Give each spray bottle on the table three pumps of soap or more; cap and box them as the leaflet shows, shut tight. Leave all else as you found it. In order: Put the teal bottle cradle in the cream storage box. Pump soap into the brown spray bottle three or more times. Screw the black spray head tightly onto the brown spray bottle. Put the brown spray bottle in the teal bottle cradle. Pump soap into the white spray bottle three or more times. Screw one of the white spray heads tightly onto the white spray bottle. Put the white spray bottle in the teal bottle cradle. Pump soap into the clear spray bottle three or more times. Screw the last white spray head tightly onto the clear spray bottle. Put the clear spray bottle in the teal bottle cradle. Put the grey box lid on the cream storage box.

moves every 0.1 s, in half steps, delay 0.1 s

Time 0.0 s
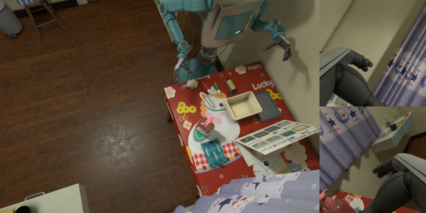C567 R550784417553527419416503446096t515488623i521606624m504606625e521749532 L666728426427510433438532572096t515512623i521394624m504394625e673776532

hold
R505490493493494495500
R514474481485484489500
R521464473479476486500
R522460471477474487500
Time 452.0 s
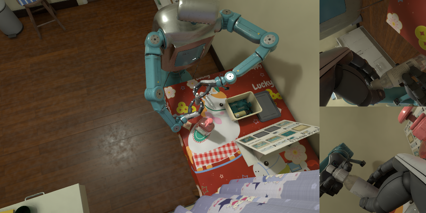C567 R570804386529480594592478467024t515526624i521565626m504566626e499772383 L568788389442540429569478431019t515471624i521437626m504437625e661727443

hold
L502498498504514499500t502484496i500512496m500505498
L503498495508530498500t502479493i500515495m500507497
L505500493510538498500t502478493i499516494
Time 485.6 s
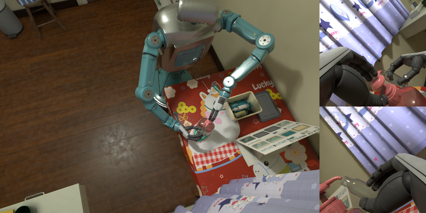C567 R572807335599488504500469405025t516526624i521566625m505566625e485774386 L587788355480588457537547580041t515481625i521426625m504425625e652721437

hold
hold
hold
hold
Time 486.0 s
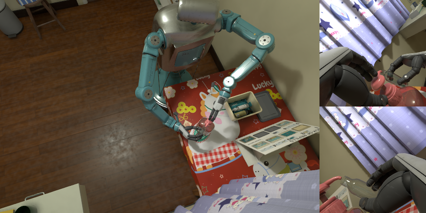C567 R572807335599488504500469405025t516526624i521566625m505566625e485774386 L587788355480588457537547580041t515481625i521426625m504425625e652721437

hold
hold
hold
hold
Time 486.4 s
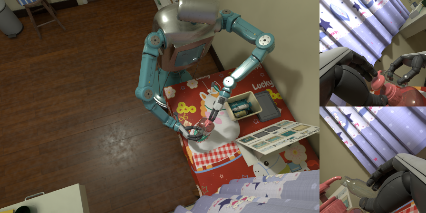C567 R572807335599488504500469405025t516526624i521566625m505566625e485774386 L587788355480588457537547580041t515481625i521426625m504425625e652721437

Rm500498500
hold
hold
L504484518501504494500e498468509
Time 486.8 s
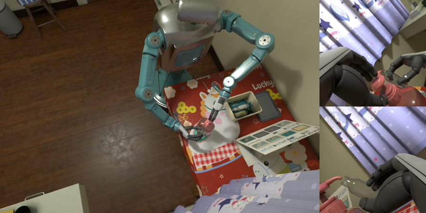C567 R572807335599488504500469405026t515526624i521566625m505567625e485774386 L587788355480588457537547580041t515481625i521426625m504425625e652721437

L508474537501508487500e498440519
L511498559502512481500
L514540573506516478500
L515560579505518476500
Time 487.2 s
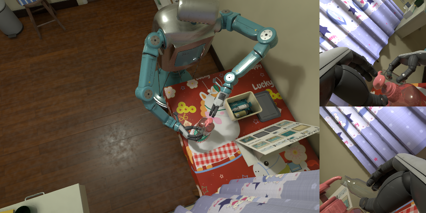C567 R572807335599488504500469405026t515526624i521566625m505567626e485774386 L589786362485590459544543579041t515481625i521426625m504425625e652714440

L515562581505518476500
L514560583503518477500e523518513
L514558583503518477500e534536517
L514558583503518477500e539548520
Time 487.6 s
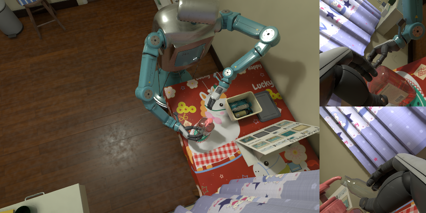C567 R572807335599488504500469405026t515526624i521566625m505567626e485774386 L592799379496593462560532573041t515481625i521426625m504425625e656715443

L514560583504518479500e540552522
L512558583504518479500e538554525
L512558583504516481500e537564529
L514558583502516481500e539570537
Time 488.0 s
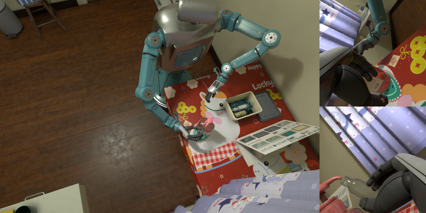C567 R572807335599488504500469405026t515526624i521566625m505567626e485774386 L595811397506593464574520565041t515481625i521426625m504425625e665726448

L516558583502518481500e536574543
L516560583502518483500e533576550
L514558583501516484500e531578559
L514558585501516484500e527578568
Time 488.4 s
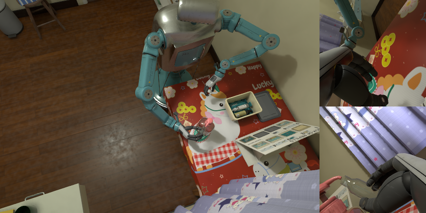C567 R572807335599488504500469405026t515526624i521566625m505567626e485774386 L599824414514592464583509555041t515481625i521426625m504425625e673742457

L515556579501516485500e521570571
L511536549500510492500e512542548
L504514518
hold
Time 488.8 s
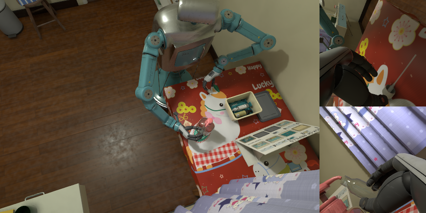C567 R572807335599488504500469405026t515526624i521566625m505567626e485774386 L602834429519591463589500546041t515481625i521426625m504425625e677756470

hold
Rt502512498m500497499
hold
hold
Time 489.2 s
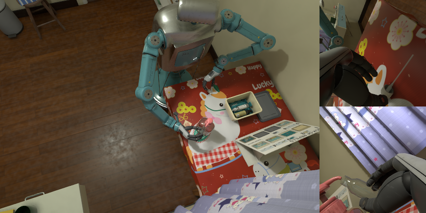C567 R572807335599488504500469405026t515526624i521566625m505567626e485774386 L602834430519591463589500546041t515481625i521426625m504425625e677756470

L506520490e497514507
L513538483e495528513
L513542483500498500500e496528511
L509534486
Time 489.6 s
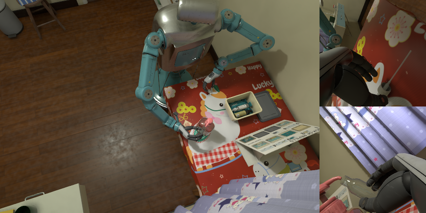C567 R572807335599488504500469405026t516525624i521566625m505566625e485774386 L603838428519591463589500546041t515481625i521426625m504425625e677759472

L504520491
L502508498
hold
hold
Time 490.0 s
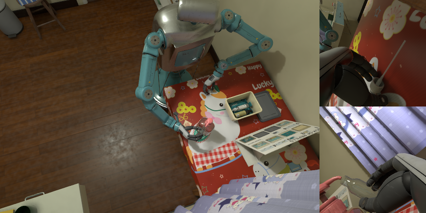C567 R572807335599488504500469405026t516525624i521566625m505566625e485774386 L604843426520591463588500547041t515481625i521426625m504425625e676761472

hold
Li500499501
hold
hold
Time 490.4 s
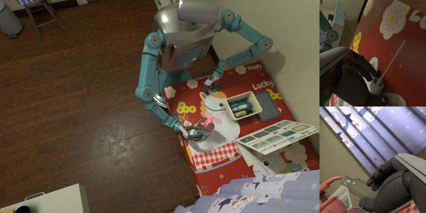C567 R572807335599488504500469405026t516525624i521566625m505566625e485774386 L604843426520591463588500547041t515481625i521425625m504425625e676761472

hold
hold
hold
hold
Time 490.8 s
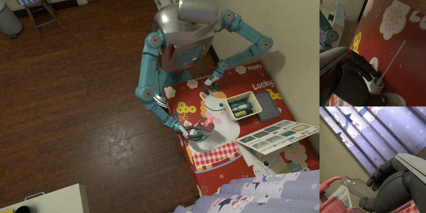C567 R572807335599488504500469405026t516525624i521566625m505566625e485774386 L604843426519591463588500547041t515481625i521426626m504425625e676761472

hold
hold
hold
Li501499500
